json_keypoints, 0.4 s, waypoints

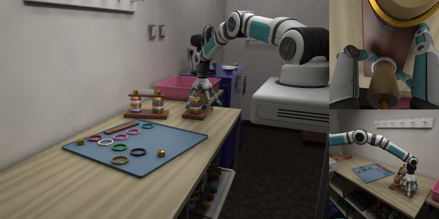R 553 -522 39, 0 1 -100, 74 -67 -1, 55, tips 0 -37 138, 101 -33 139, 21 28 136, -21 28 136, -99 -32 140. Base. Camera 36 965 443, 43 -86 -27, -89 -45 0
{"arm": {"points": [553.9, -522.3, 158.5, 525.7, -496.3, 38.7, 581.3, -546.9, 38.3], "thumb": [0.0, -36.9, 137.9], "index": [101.0, -32.8, 138.8], "middle": [20.6, 28.2, 135.6], "ring": [-20.6, 28.2, 135.7], "little": [-99.2, -32.0, 140.5]}, "base": [0.0, 0.0, 0.000]}

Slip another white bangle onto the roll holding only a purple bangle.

{"arm": {"points": [554.2, -522.3, 190.7, 524.4, -494.9, 70.9, 583.1, -548.2, 70.4], "thumb": [0.0, -39.4, 140.4], "index": [100.6, -32.7, 139.1], "middle": [22.4, 30.2, 139.1], "ring": [-22.4, 30.2, 139.2], "little": [-102.0, -32.6, 138.7]}, "base": [0.0, -0.1, 0.000]}
